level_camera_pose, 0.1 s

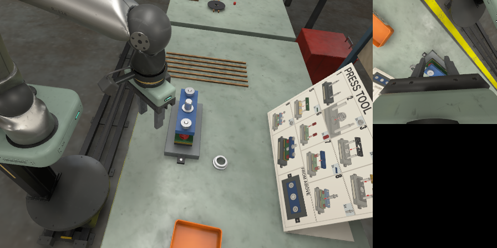R -45 441 358, -1 100 0, -70 0 72, 48. Base. Camera 649, 7 79 61, 100 -9 0
R489610339499600500430500572048 B500500500

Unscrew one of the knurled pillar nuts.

R500609347500600500462500593048
